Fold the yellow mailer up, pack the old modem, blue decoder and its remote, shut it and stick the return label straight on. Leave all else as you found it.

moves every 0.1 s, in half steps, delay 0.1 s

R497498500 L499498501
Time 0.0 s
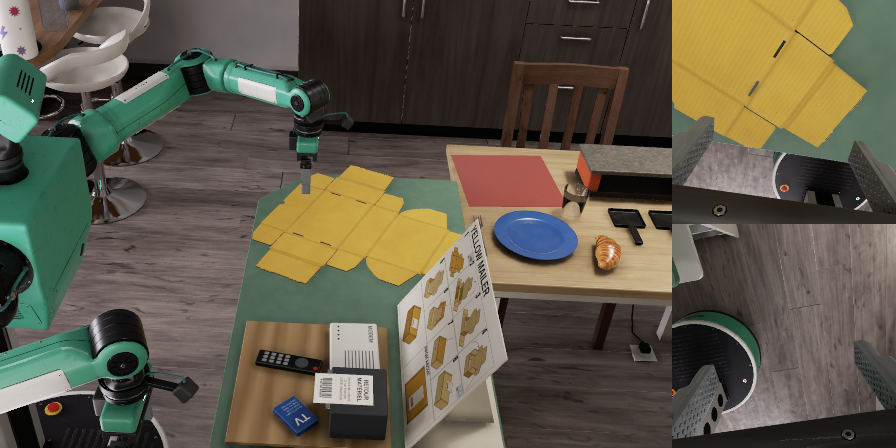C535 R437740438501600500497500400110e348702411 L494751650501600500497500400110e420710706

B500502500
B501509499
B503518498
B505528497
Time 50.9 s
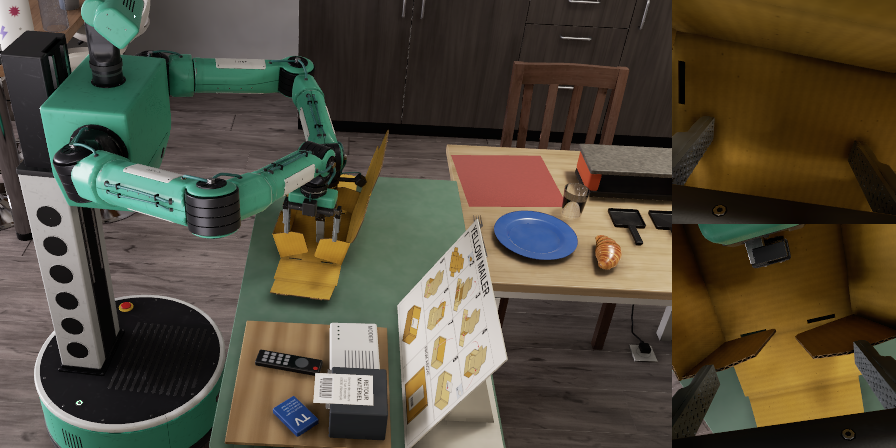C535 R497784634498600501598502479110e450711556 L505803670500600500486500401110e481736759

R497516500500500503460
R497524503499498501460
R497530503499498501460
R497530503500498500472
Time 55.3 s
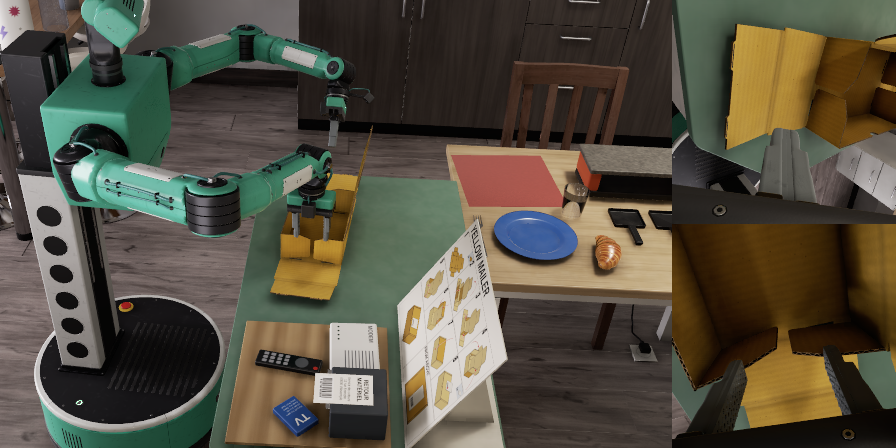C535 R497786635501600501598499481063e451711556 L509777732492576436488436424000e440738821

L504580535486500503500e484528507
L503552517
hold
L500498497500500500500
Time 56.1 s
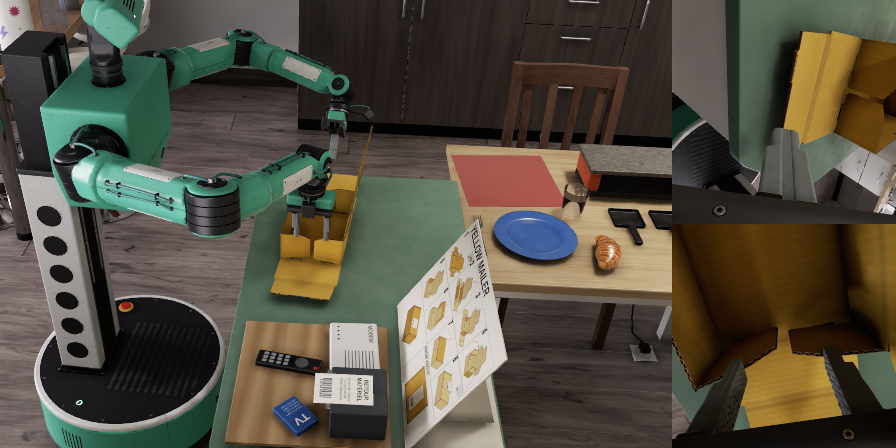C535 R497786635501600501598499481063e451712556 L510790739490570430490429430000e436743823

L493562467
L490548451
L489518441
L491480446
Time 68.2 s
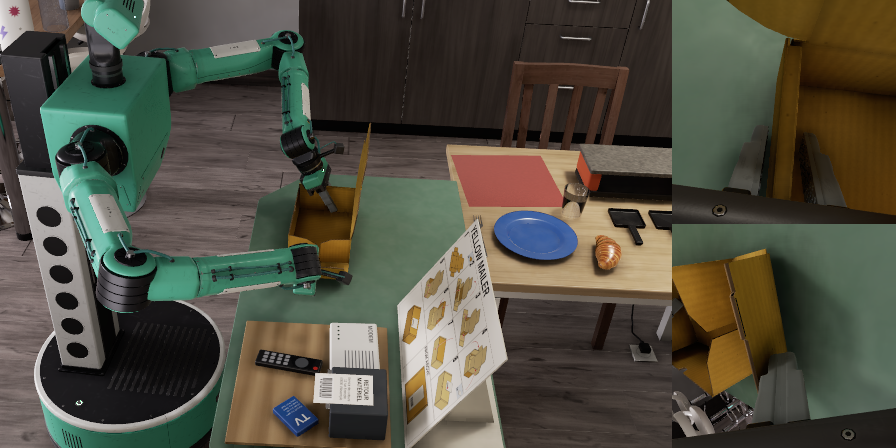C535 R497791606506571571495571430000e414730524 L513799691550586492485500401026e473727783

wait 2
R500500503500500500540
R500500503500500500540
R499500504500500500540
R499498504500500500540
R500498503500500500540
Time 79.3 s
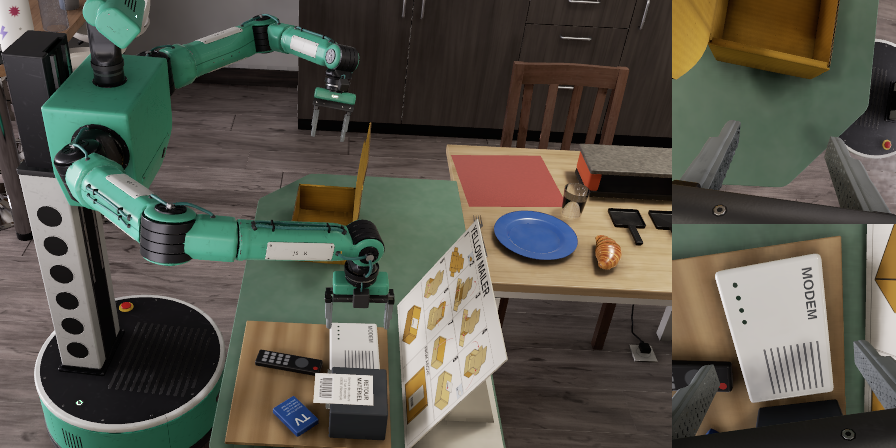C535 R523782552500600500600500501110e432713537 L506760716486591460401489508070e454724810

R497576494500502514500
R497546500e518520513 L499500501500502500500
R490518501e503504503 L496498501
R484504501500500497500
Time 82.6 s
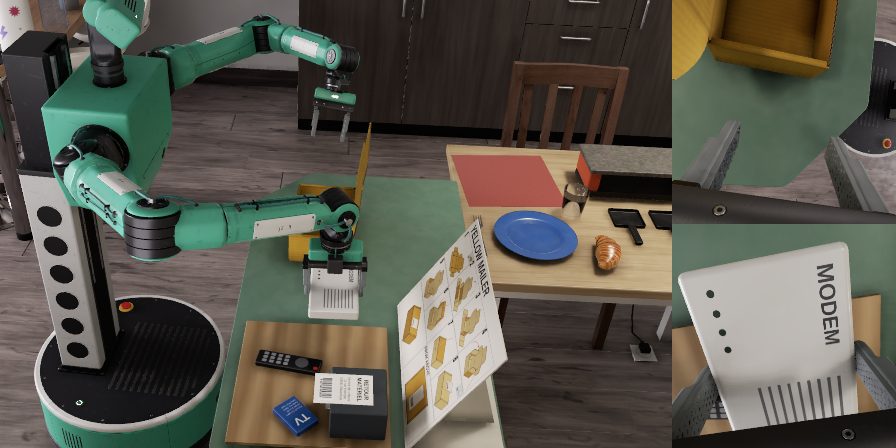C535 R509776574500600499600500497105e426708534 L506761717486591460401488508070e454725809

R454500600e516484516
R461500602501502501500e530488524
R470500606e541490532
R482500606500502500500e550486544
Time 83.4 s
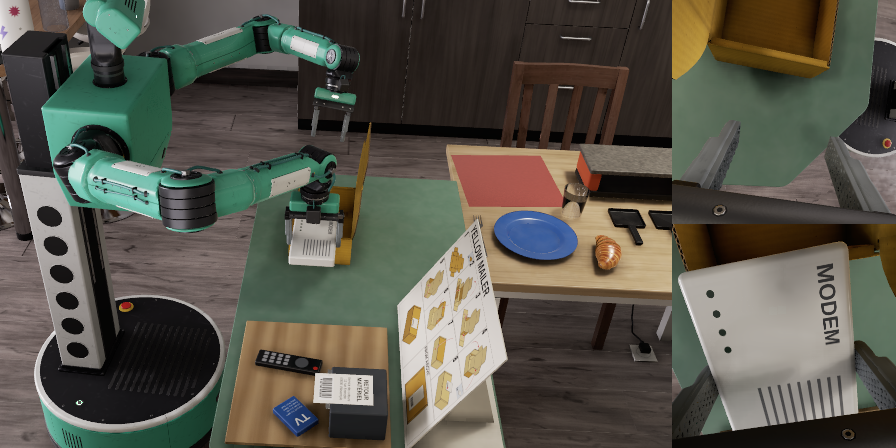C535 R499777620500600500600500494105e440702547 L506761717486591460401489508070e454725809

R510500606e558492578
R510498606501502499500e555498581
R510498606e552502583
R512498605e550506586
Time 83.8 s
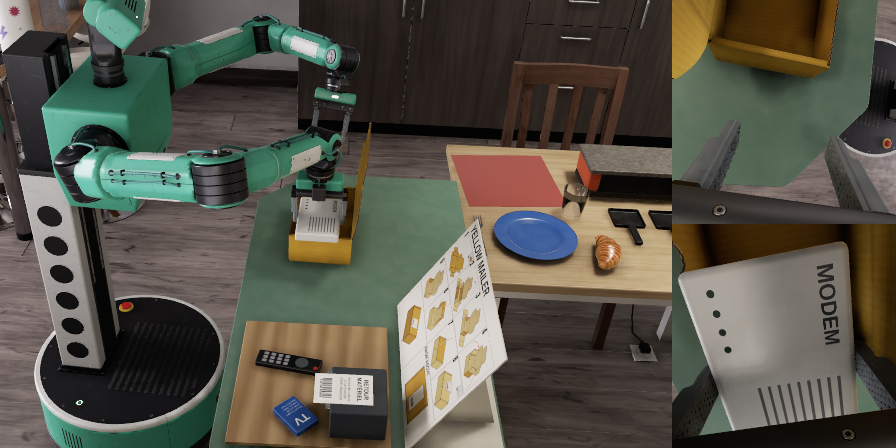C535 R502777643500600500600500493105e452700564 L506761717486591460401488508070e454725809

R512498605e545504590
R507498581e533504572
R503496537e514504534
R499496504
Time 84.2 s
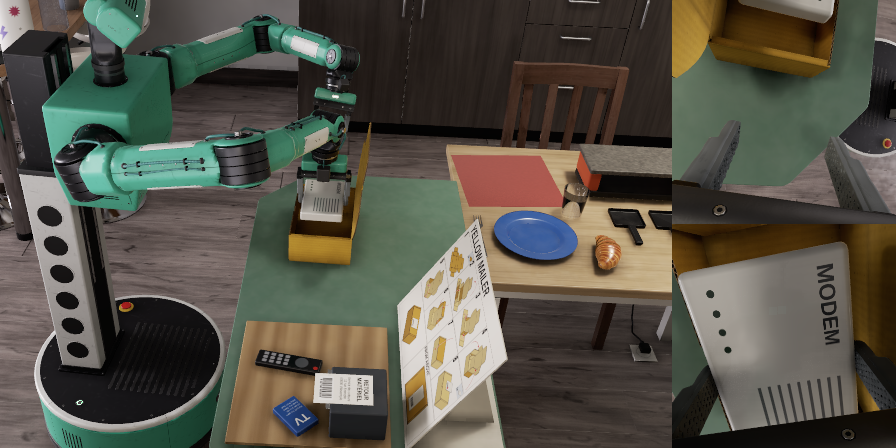C535 R504778663500600500600500494105e461700582 L506761717486591460401488508070e454724809

hold
hold
hold
R499512499
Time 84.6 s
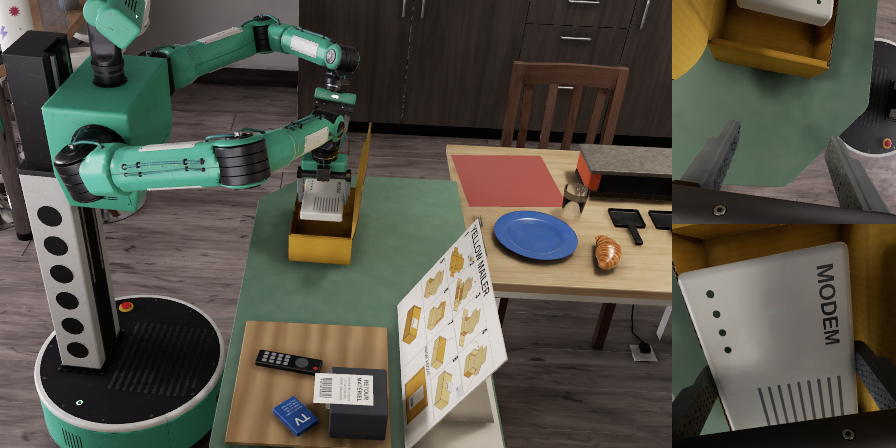C535 R504778663500600500600500493105e461700583 L506761717486591460401489509070e454725809

R497530497
R497550497
R499562499e511534506
R499566499e513536510
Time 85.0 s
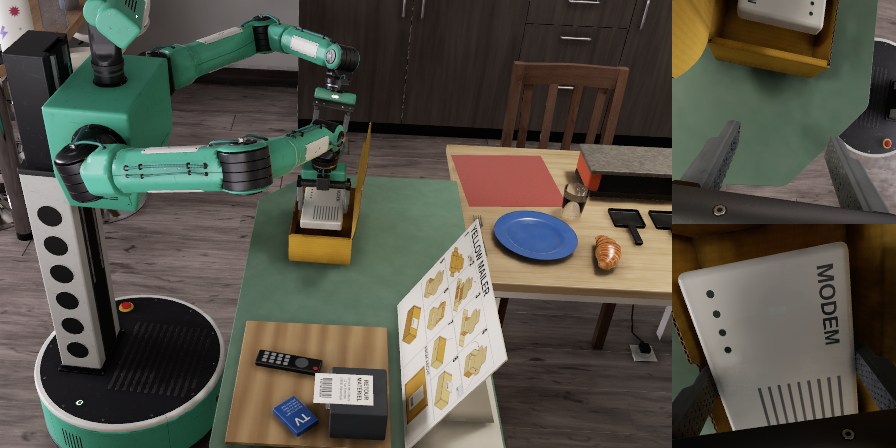C535 R504786663500600500600500493105e463704583 L506761717486591460401489508070e454725809

R499562499e511536508
R497554497e510534507
R496538499e507524507
R496524499e504516504
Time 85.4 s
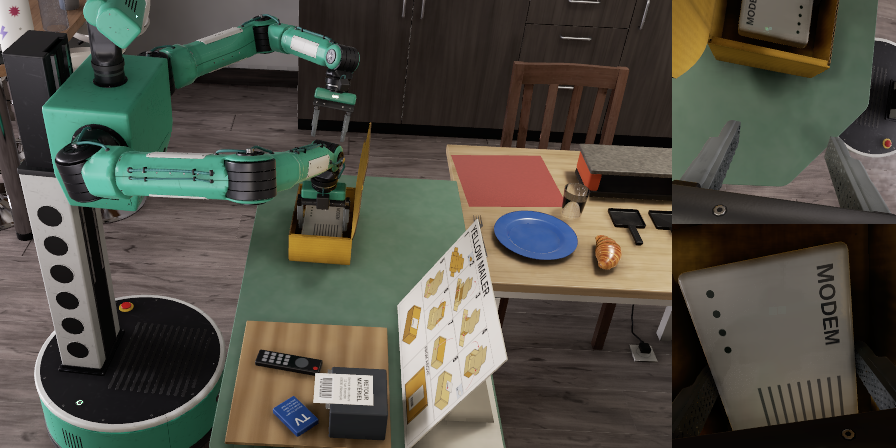C535 R504800663500600500600500493105e465711585 L506761717486591460401489508070e454725809

R497512500e503512503
Re501506501
hold
hold
R499500499500500500510
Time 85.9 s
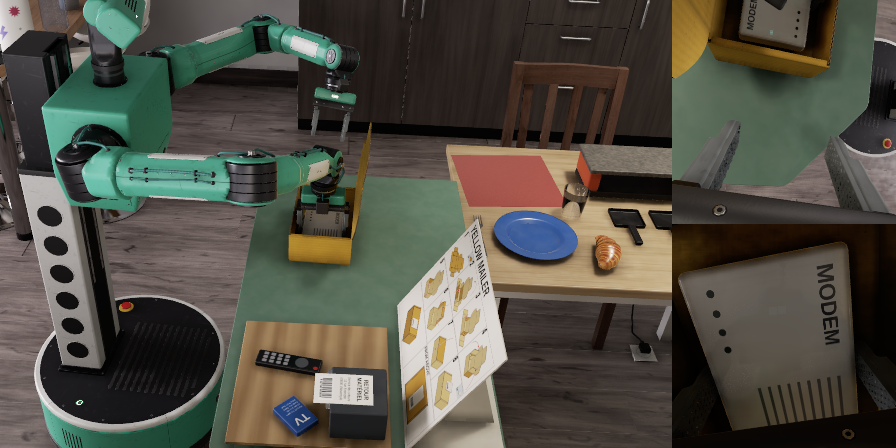C535 R504802663500600500600500493105e465713585 L506761717486591460401489508070e454725809

hold
hold
hold
hold
hold
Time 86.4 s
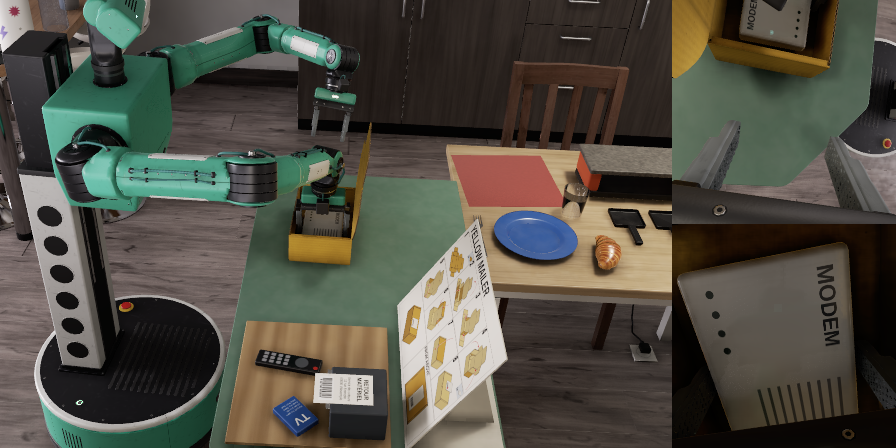C535 R504803663500600500600500494110e466713585 L506761717486591460401489508070e454725809

R497478497
R497444497
R499412499e489456494
R499394499e484446493
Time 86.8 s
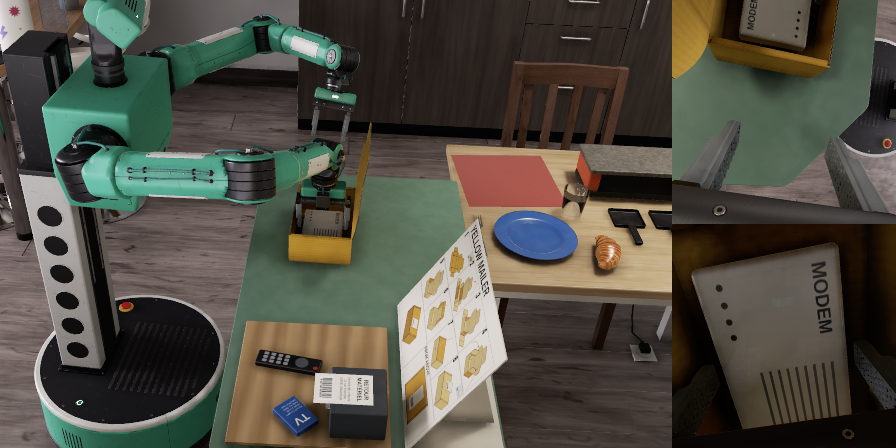C535 R504795663500600500600500493110e465711584 L506761717486591460401488508070e454725809

R494404477500504500500e479454476
R490434439500510500500e469468446
R487466408500516500500e463484429
R486488393500518500500e457496418
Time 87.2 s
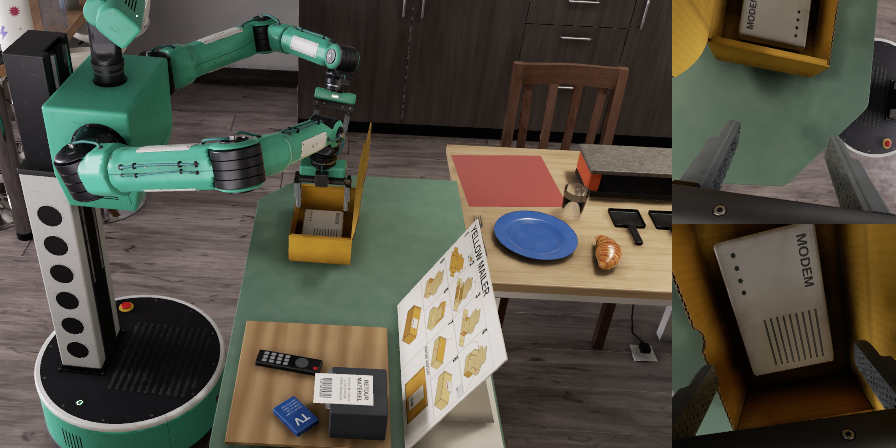C535 R503777654500600500599500488110e459700578 L506761717486591460401489508070e454725809

R486498390500518500500e453502417
R484500388501520501500e448502419
R483500390500520500500
R484498388500518500500
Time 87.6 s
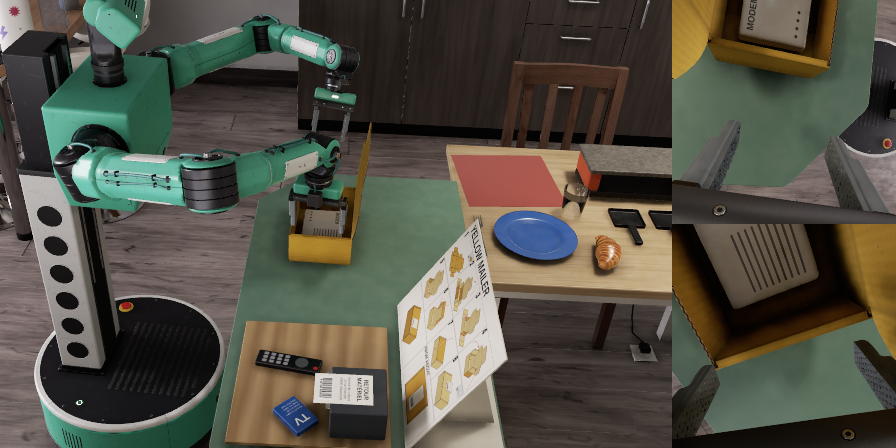C535 R501777630500600501597500474110e449699559 L506761717486591460401488508070e454725809

R484500388499518501500
R484500388499520501500e440510438
R486500390500518500500e438508444
R486500390500516500500e439514448
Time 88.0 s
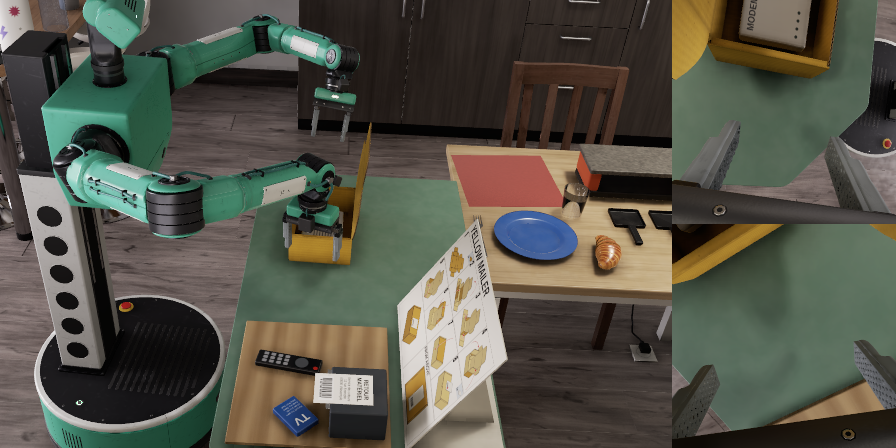C535 R498777608500600500592500462110e435702543 L506761717486591460401489508070e454725809

R487502388499516501500e441520452
R490502388497516500500e443520458
R490504388499514499500e446520463
R488504390500514500500e448518468
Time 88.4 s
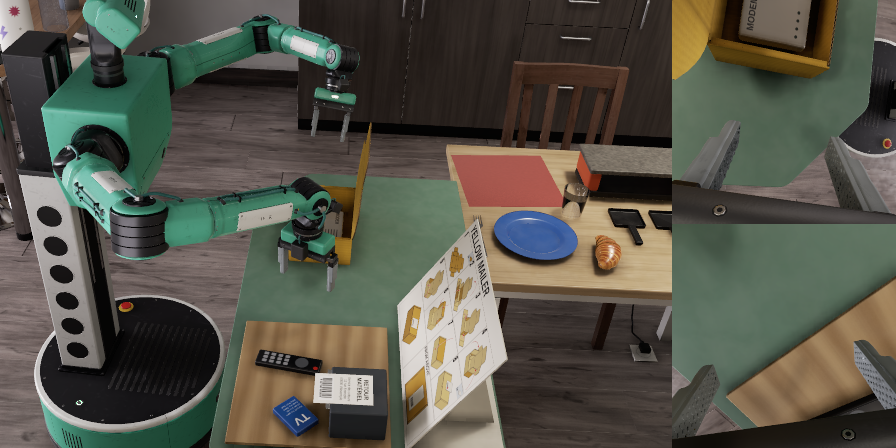C535 R496778581500600500586500450110e421705531 L506761717486591460401489508070e454725809

R488504390500514500500e452522472
R491504390499514499500e456520476
R491504390497514500500e460518480
R490504391499514501500e467518485
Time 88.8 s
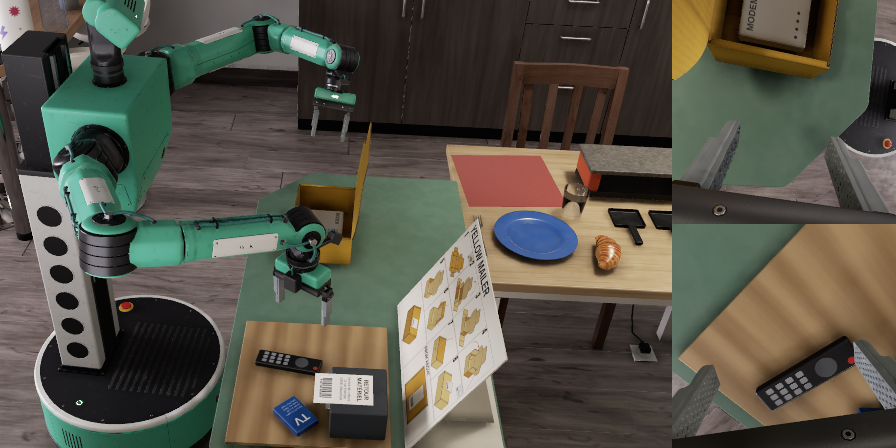C535 R494779556500600501581500441110e408710524 L506760716486591460401489508070e454725809

R488504390500514500500e470514487
R488504390499514499500
R490502391499512499500
R490504388499514501500
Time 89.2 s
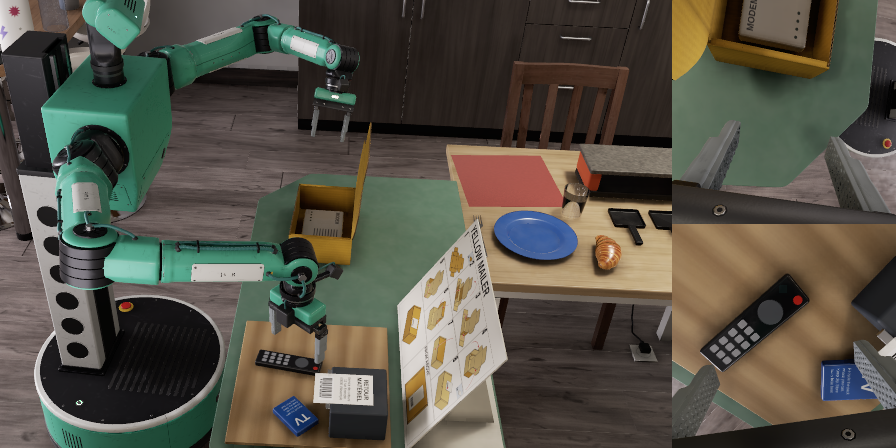C535 R492781531500600501574500432110e400714520 L506761716486591460401489508070e454725809

R491504390499514501500e500502500
R491504390499514499500
R493500417499510499500
R493500462
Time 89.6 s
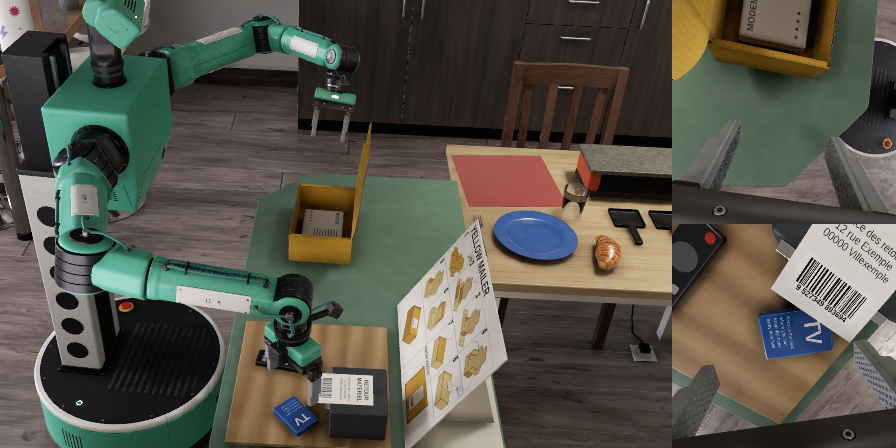C535 R490782507500600501566501425110e398716519 L506761716486591460401489508070e454725809

R499496496
hold
hold
R499498501
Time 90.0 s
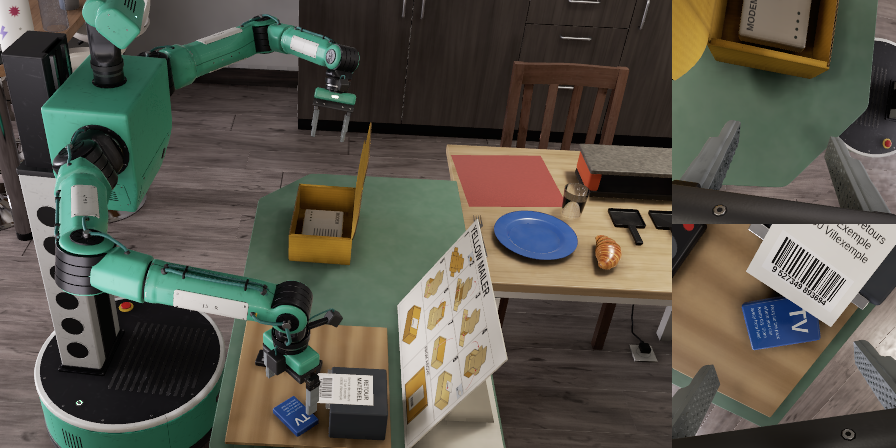C535 R490782505500600501566501425110e398716519 L506761716486591460401489508070e454725809

R499506501499500499488
R496544501
R493582501
R493578501
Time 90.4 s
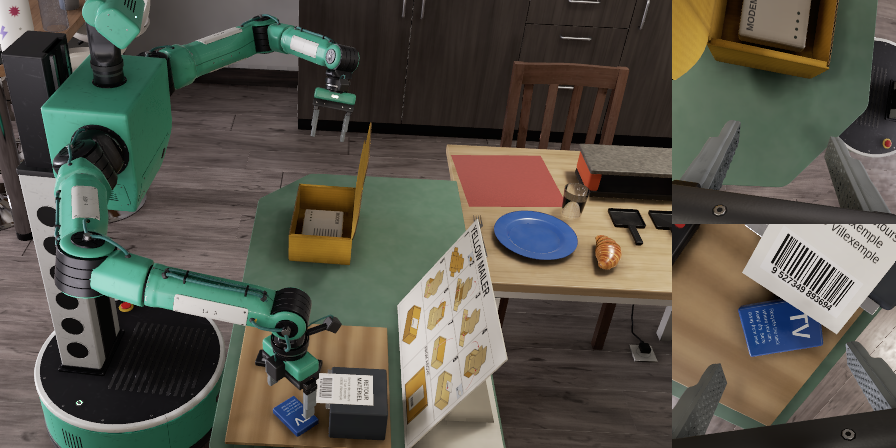C535 R490789505500600500566500425098e398718519 L506761717486591460401489508070e455725809

R496554501
R499532501
R500520503
R497510503
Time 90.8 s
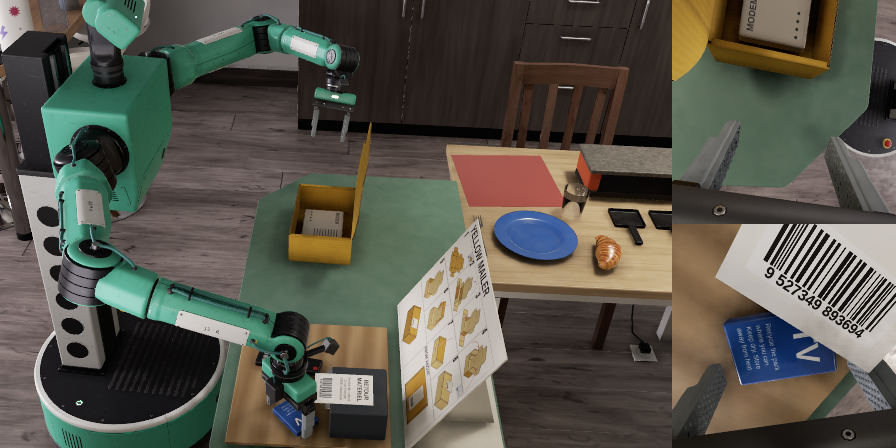C535 R489801504500600500566500425098e400722519 L506761716486591460401489508070e455725809

hold
R499496501
hold
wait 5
R499496501500500500493
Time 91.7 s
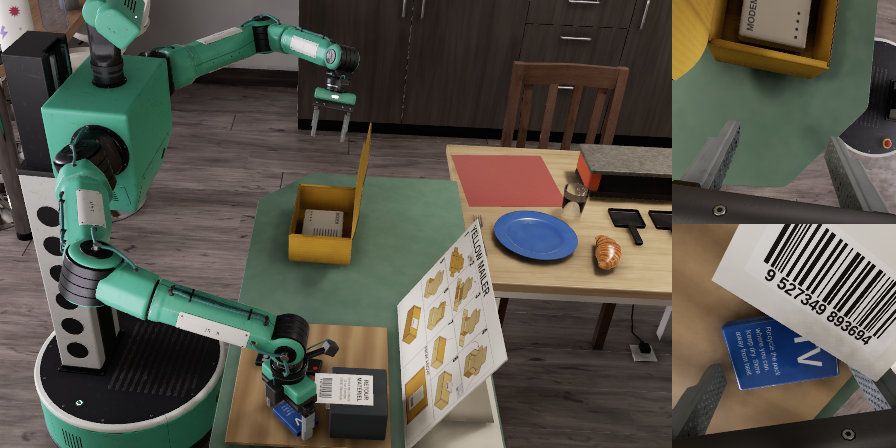C535 R489802504500600500566500425098e400722519 L506761716486591460401489508070e454725809

hold
R500496503500500500493
hold
R497498503500500500493
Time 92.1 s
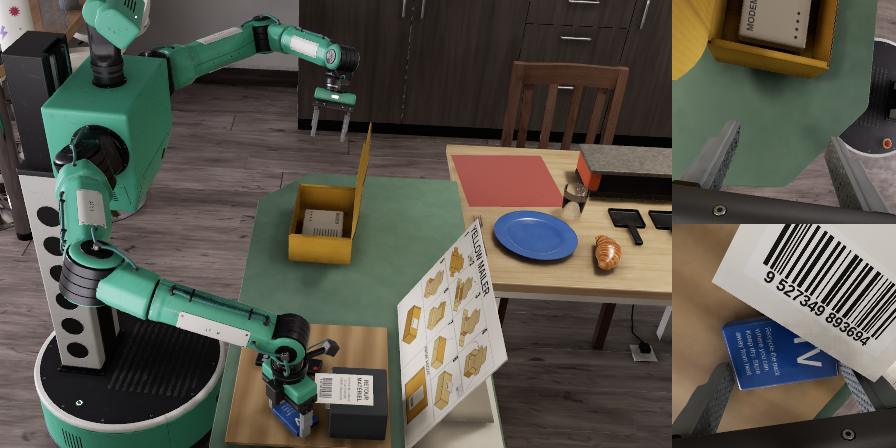C535 R490802505500600500566500425084e400722519 L506761716486591460401489508070e454725809

hold
R497498500500500500493
hold
R499482501500502500500
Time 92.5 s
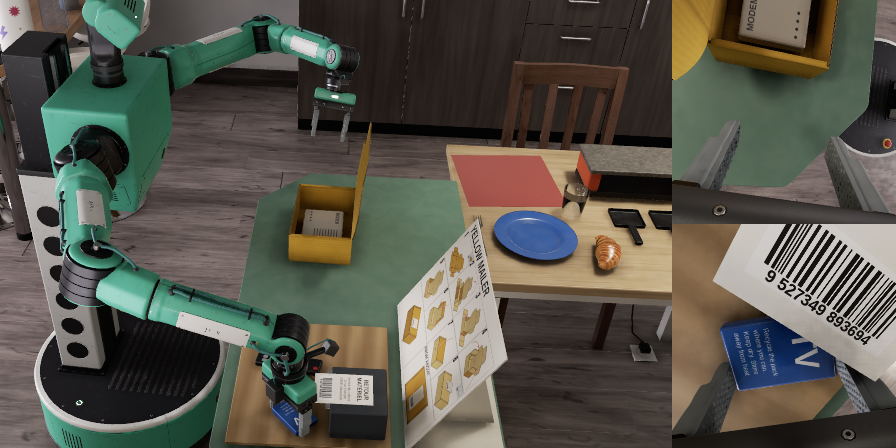C535 R489802504500600500566500425079e400722519 L506761716486591460401489508070e454725809

R499452501
R499422504500504500500
R497402506500508500500
R499404524500512500500
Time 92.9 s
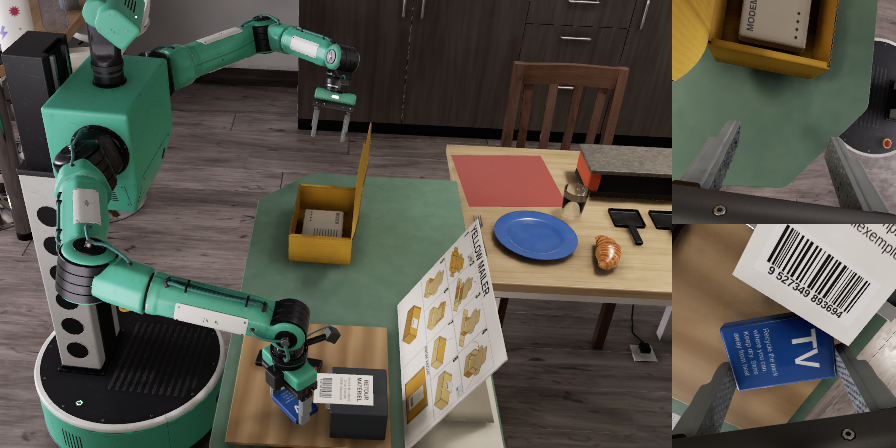C535 R489790505500600500564500423079e398720519 L506761716486591460401488508070e455725809

R503424557500514500500
R507452583500514500500
R509478599501514501500e514486506
R507494606501512501500e518486507
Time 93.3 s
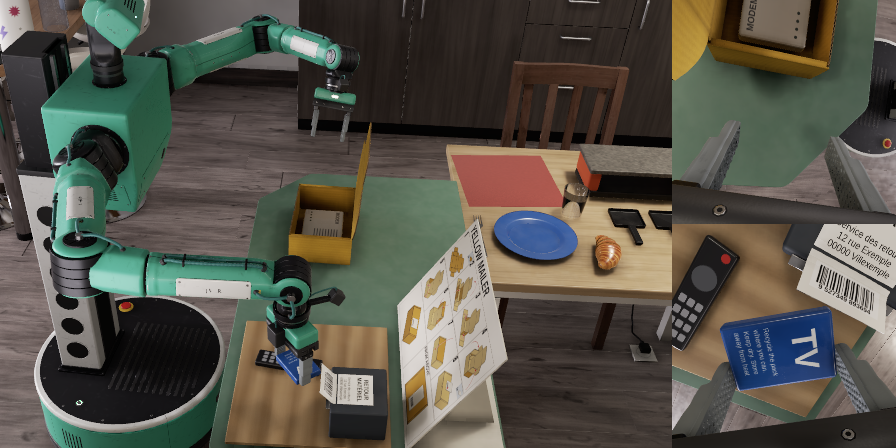C535 R491776518500600500555500417079e397717519 L506761716486591460401488508070e454725809

R507498609500512500500e523486508
R507498609500512500500e528484511
R507498606503510500500e533486513
R506500607503510500500e537488514
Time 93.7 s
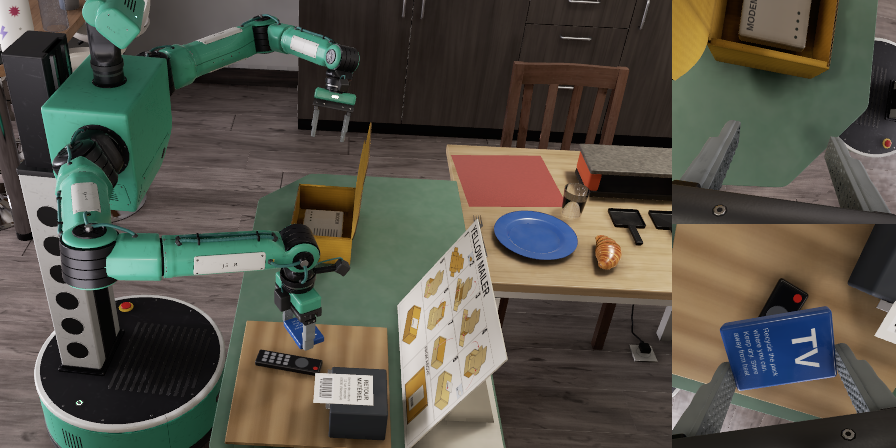C535 R492776541500600499548499412079e401714520 L506761716486591460401488508070e455725809

R507500606500512500500e544486518
R507498606500512500500e547484521
R507498606503512500500e551482525
R507498606503512500500e554482528
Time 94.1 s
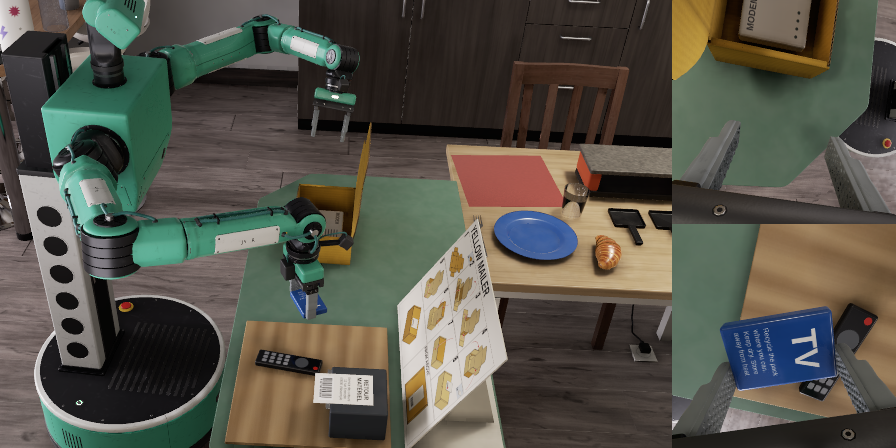C535 R494776565500600500539500408079e409711524 L506761716486591460401488508070e455725809

R506498605500510500500e558482532
R507498606500510500500e559480537
R509498605501512499500e562484542
R512500605501514499500e565484548
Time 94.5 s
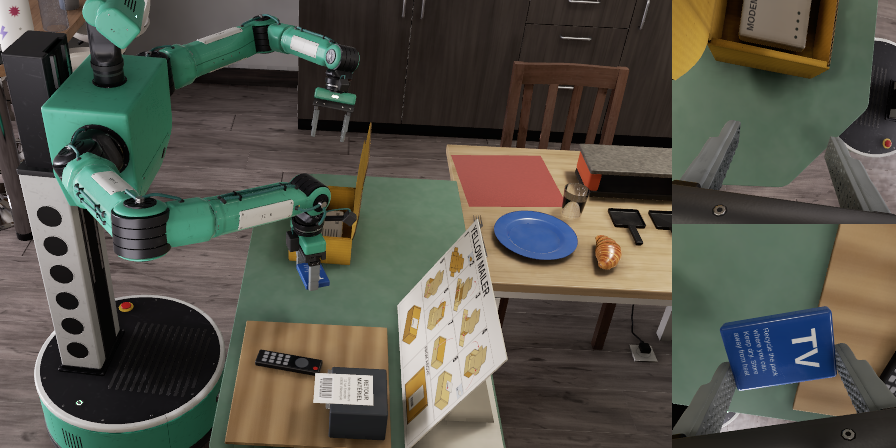C535 R496777588500600500531500405079e421706531 L506761717486591460401489508070e454725809

R513500603501516499500
R512500605501516501500
R513500603501516501500e567488564
R514498602501518499500e564486569
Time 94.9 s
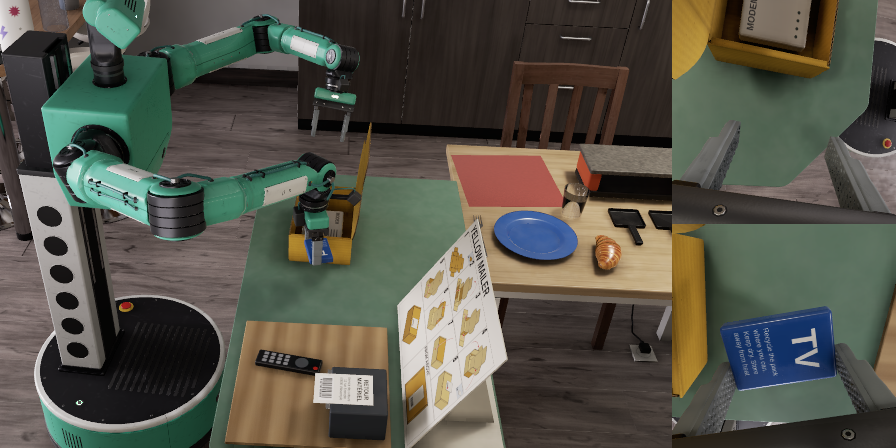C535 R499777608500600500521500402079e435703543 L506761717486591460401489508070e454725809

R516498603501520499500e562488573
R516500603500518500500
R516500603501518499500
R514500602501518499500e551496582
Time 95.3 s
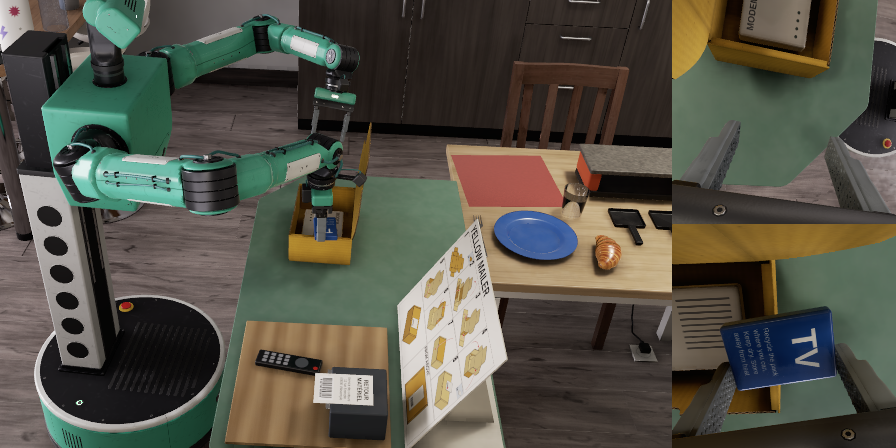C535 R503777634499600499505500400079e449700559 L506761717486591460401489508070e454725809

R514498602501518499500e548496588
R510498578501514499500e535502566
R503500537
hold
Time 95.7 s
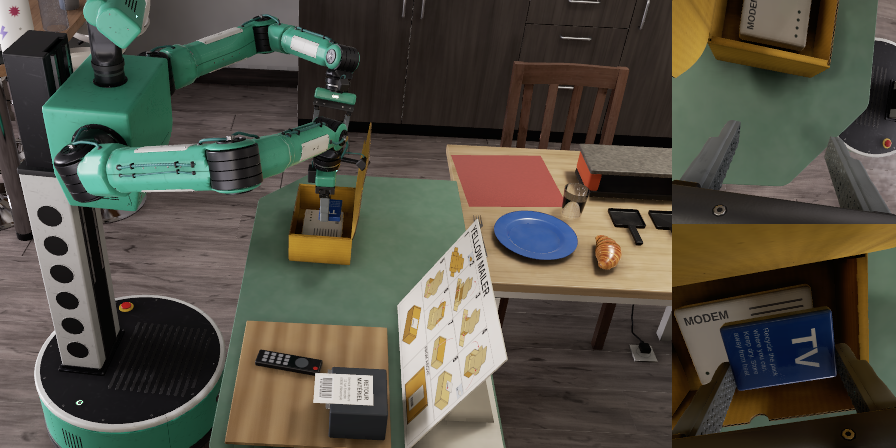C535 R506777654500600500493500400079e458699575 L506761717486591460401489508070e454725809

R497498494500500500500
hold
hold
hold
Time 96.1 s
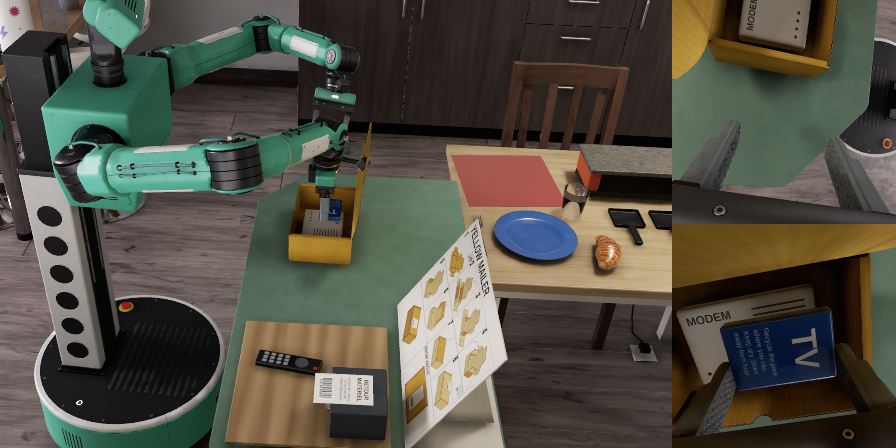C535 R506778653500600500493500400079e458699576 L506761717486591460401489508070e454725809

hold
R497498494
hold
hold
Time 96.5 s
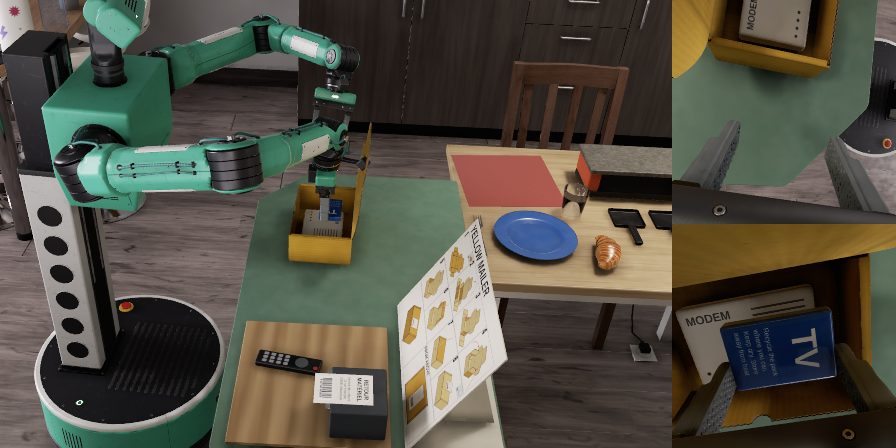C535 R506778653500600500493500400079e458699576 L506761717486591460401489508070e454725809

hold
R499514499
R499534499
R499560499
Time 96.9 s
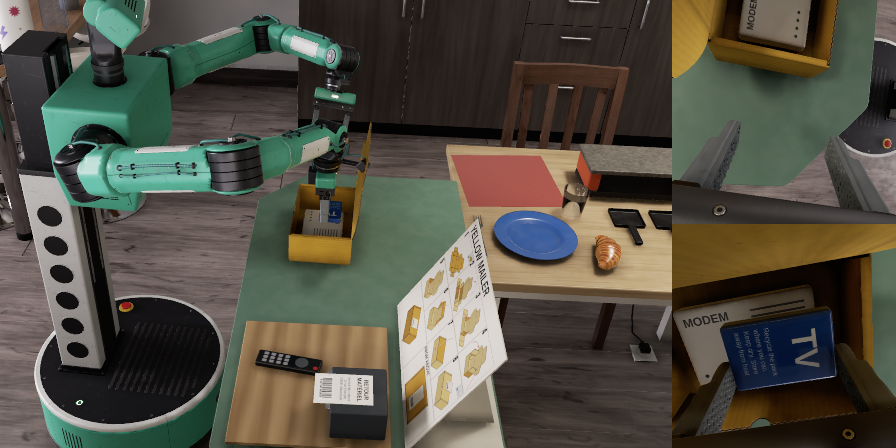C535 R506779653500600500493500400079e459700576 L506761717486591460401489508070e454725809

R499576499e514536508
R497566497
R496542499
R497524500
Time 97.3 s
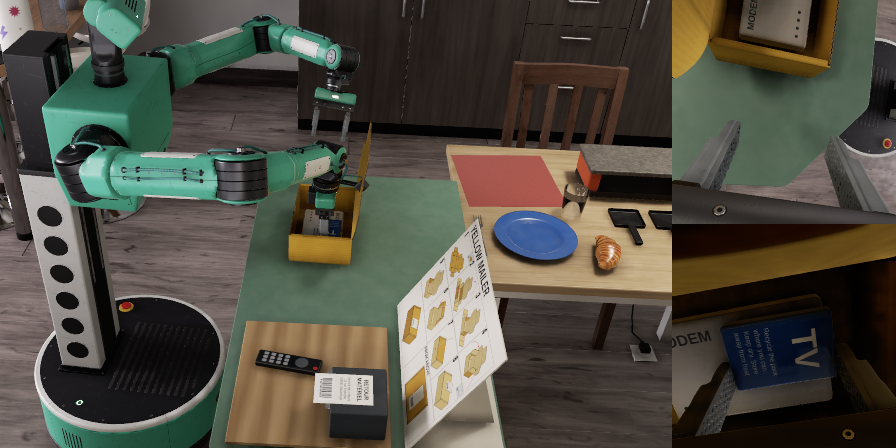C535 R506794653500600500493500400079e461707577 L506761717486591460401488508070e454725809

R499512499
R499504499
hold
hold
R497502497501500499513
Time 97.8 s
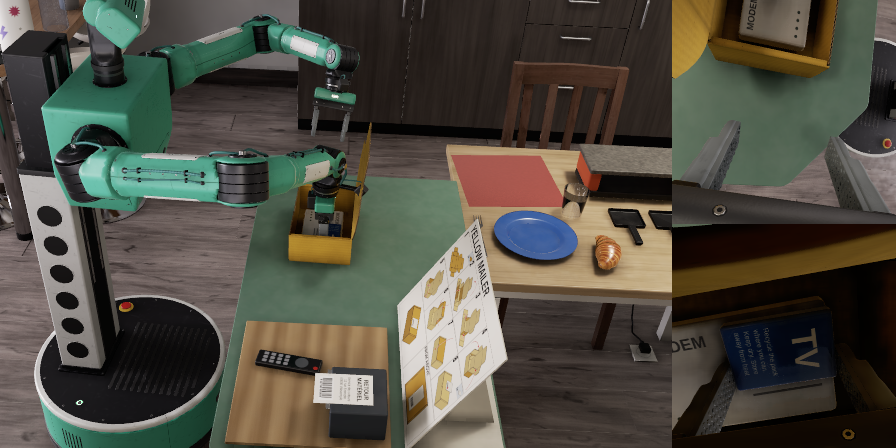C535 R506797653500600499493499400079e462709578 L506761717486591460401489508070e454725809

hold
R499500499
R499496499
hold
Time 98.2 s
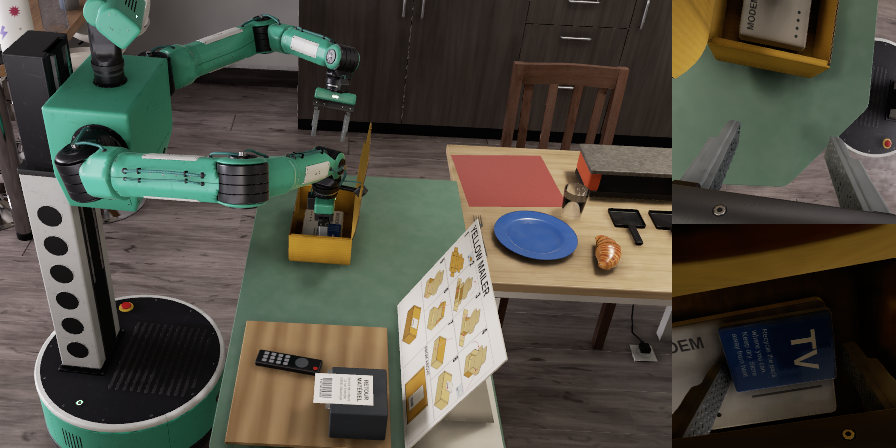C535 R506798653500600500493500400092e462709577 L506761717486591460401488508070e454725809

hold
R499478499
R499444499
R496418493e486460492
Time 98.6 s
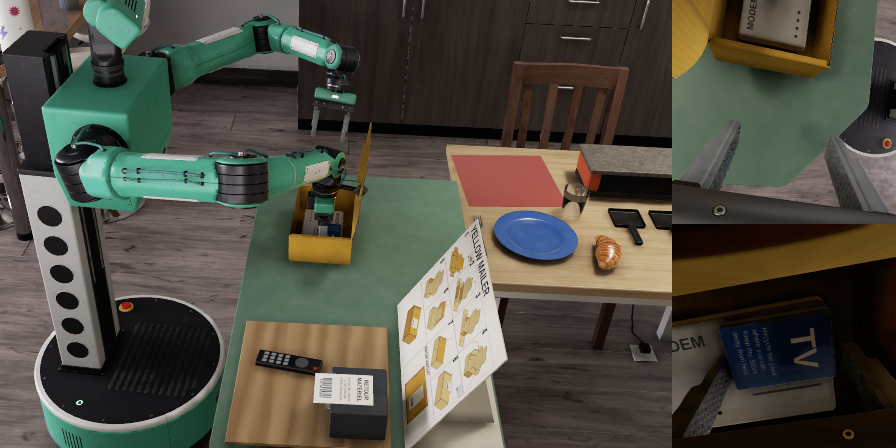C535 R506796653500600500493500400092e461708577 L506761717486591460401488508070e454725809

R493406482e479454484
R490422456500502500500e472468463
R486462421e463488438
R481490397501504501500e455500424
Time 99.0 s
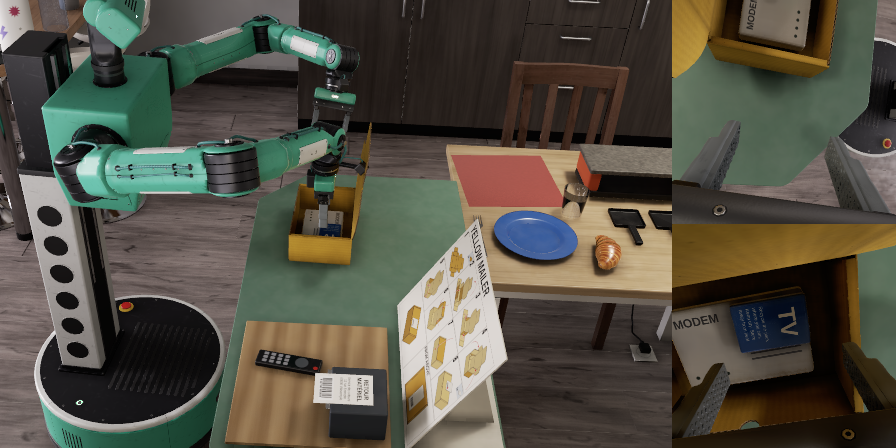C535 R505778648501600500493500400092e456699572 L506761717486591460401489508070e454725809

R479500388e449506421
R479500388499504501500e446510424
R479500391e445510431
R480500393500504500500e440514432
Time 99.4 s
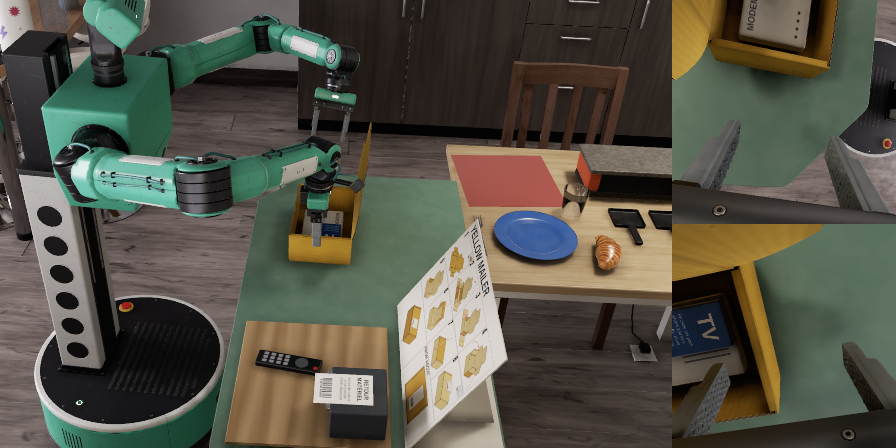C535 R501777625500600500490500400092e445699554 L506761717486591460401489508070e454725809

R480500393e439516436
R481502391500504500500e438518441
R481502391e439518448
R480504393497504500500
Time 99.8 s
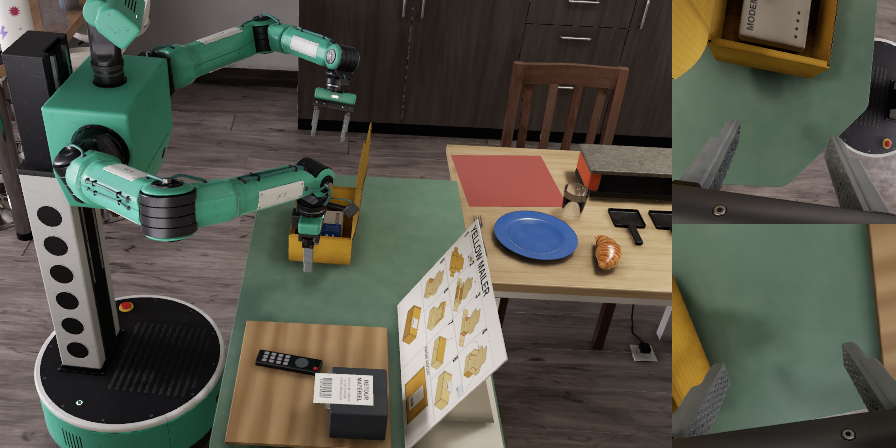C535 R497777601500600501488501401092e430702539 L506761717486591460401489508070e454725809

R481506394
R481508391500504500500
R483508393500504500500e443520466
R483508393e446516472
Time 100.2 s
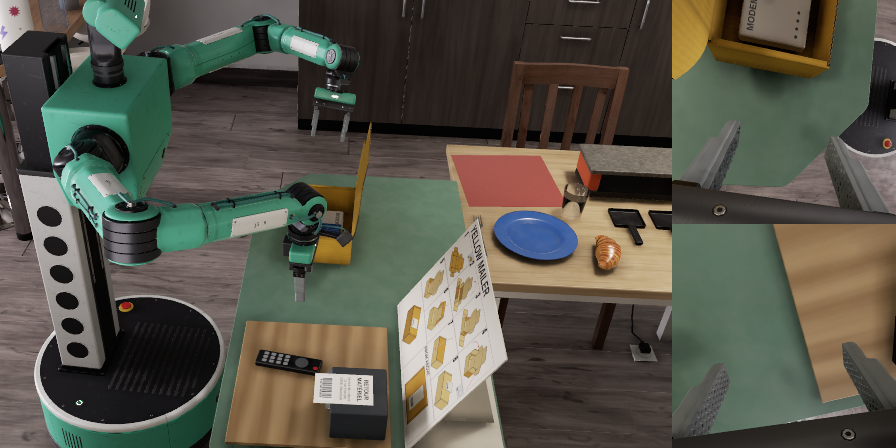C535 R494779577500600500485501401092e416708528 L506761717486591460401489508070e454725809

R483506395499504501500e450518476
R481508394e452524477
R481508394499504499500e456520482
R484506417
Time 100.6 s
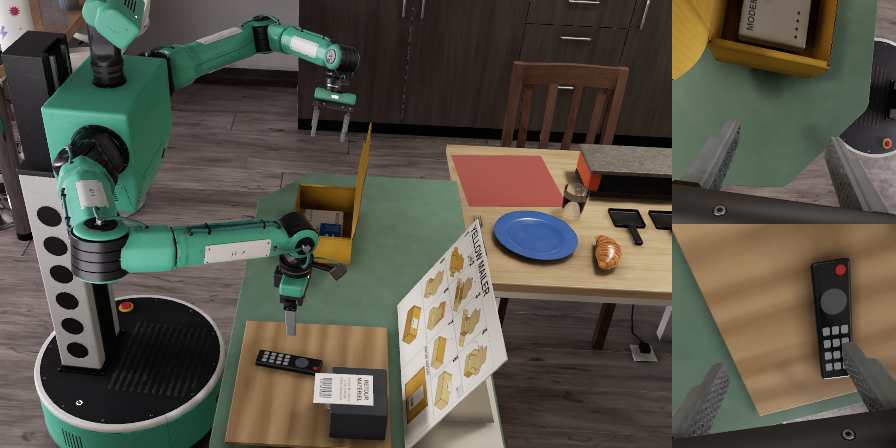C535 R490781553500600501483501402092e404713521 L506761717486591460401489508070e454725809

R493500465
hold
R500498503
R499498501
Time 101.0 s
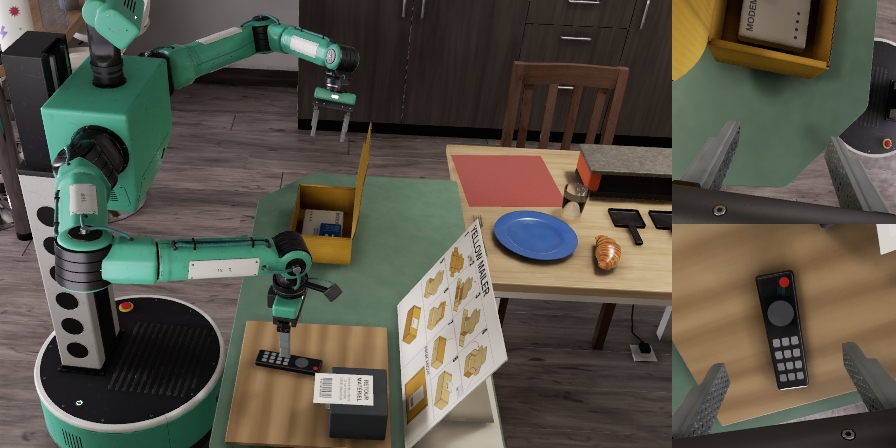C535 R489782542501600501481501402092e399714519 L506761716486591460401489508070e454725809

R494522500500502500468
R490566501500504500500
R487584501500504500500
R493568501
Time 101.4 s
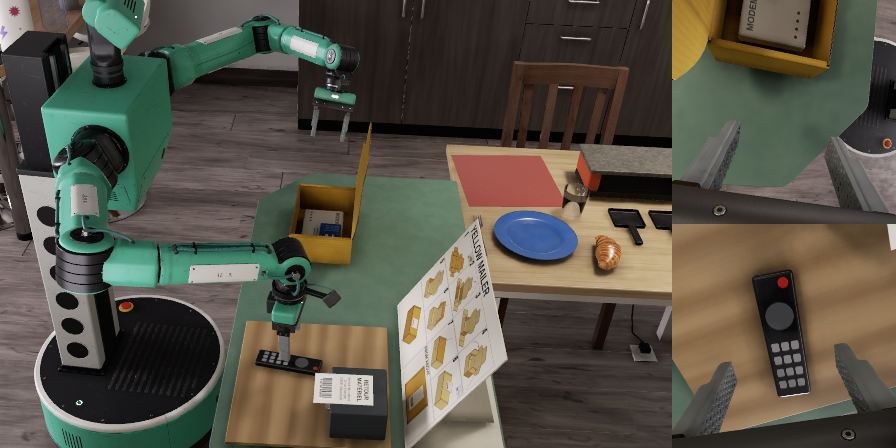C535 R488789542500600500480500402070e399717519 L506761717486591460401489508070e455725809

R496544501
R499526501
R499514501e510512501
R499504501
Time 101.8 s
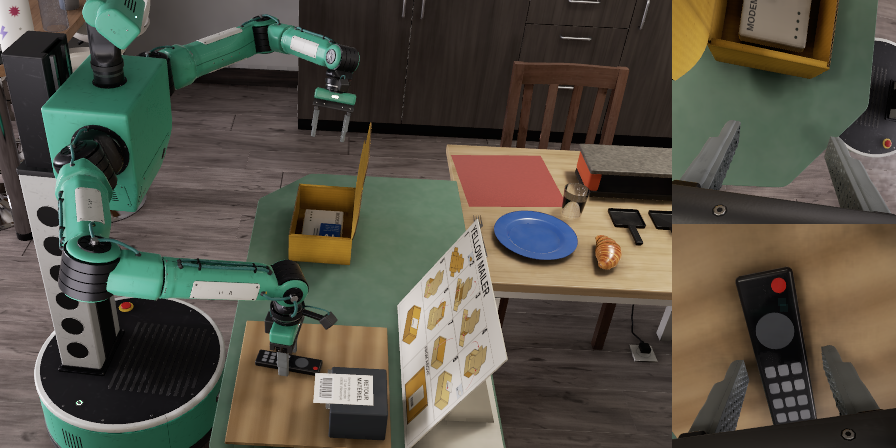C535 R487801542500600500479500402060e400720519 L506761716486591460401489508070e455725809

hold
hold
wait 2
R497498503
R499498504
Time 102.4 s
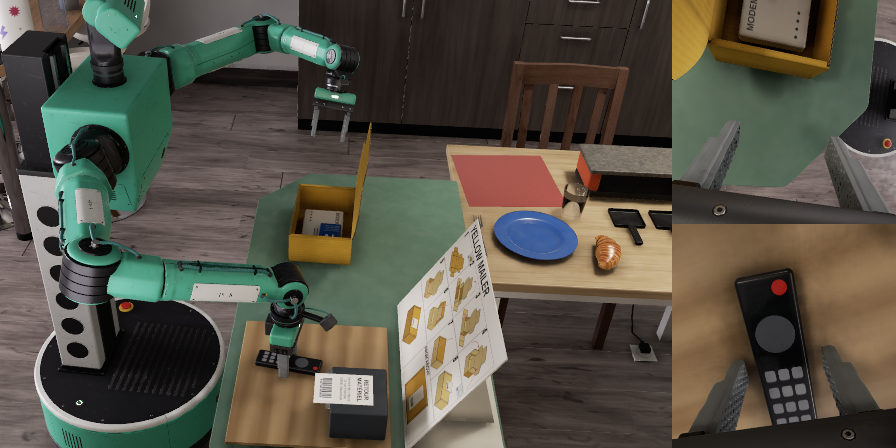C535 R487802542500600500479500402060e400721519 L506761716486591460401489508070e454725809

hold
hold
hold
R499498501500500500493
hold
